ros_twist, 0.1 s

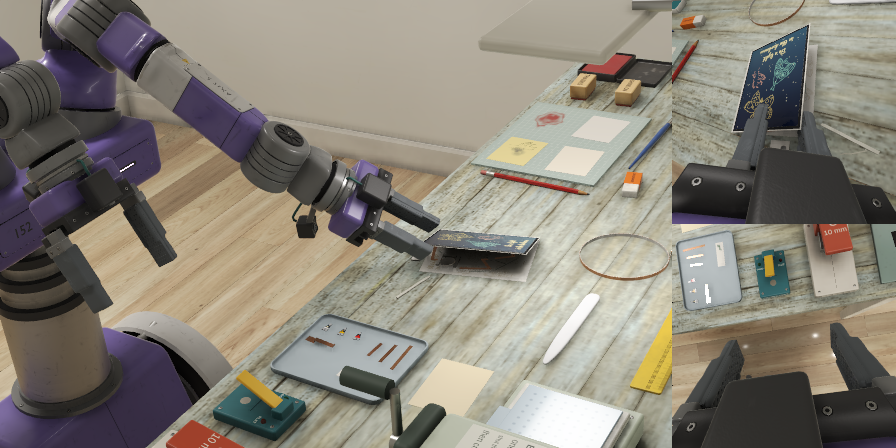R 550 -289 152, 53 0 -85, 1 -100 0, 94. L 701 82 42, 68 44 -59, 21 -88 -41, 34. Camera 1311 -964 731, -51 71 -48, 84 54 -9

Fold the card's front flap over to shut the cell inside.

right_twist: {linear: {x: 0.000, y: 0.000, z: 0.000}, angular: {x: 0.00, y: 0.00, z: 0.00}}
right_gripper: {position: 0.094}
left_twist: {linear: {x: 0.007, y: -0.039, z: -0.002}, angular: {x: 0.00, y: 0.00, z: 0.00}}
left_gripper: {position: 0.034}
